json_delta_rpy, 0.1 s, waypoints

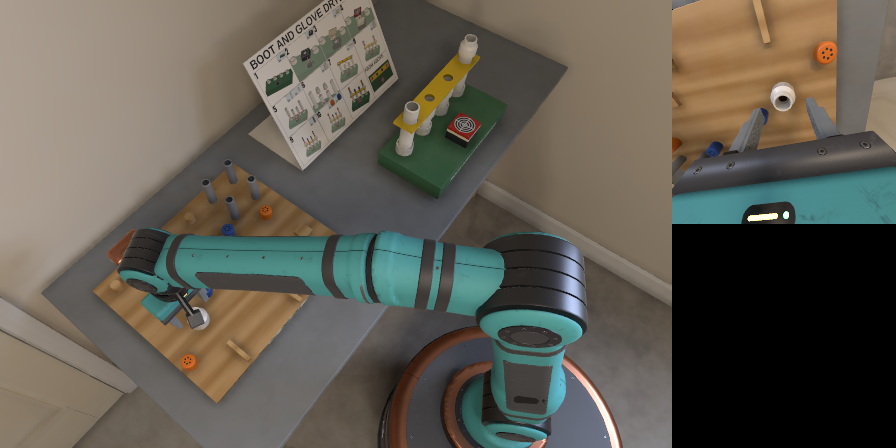R 587 464 85, 0 0 -100, -27 96 0, 59. Base. Camera 156 432 989, 40 -30 -87, -60 -80 0

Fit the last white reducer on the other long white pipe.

{"arm": {"position": {"x": -0.1, "y": 0.1, "z": -1.7}, "rotation": {"roll": 0.1, "pitch": -0.1, "yaw": 0.0}}, "base": {"forward": 0.0, "left": 0.3, "turn_left": 0.0}}
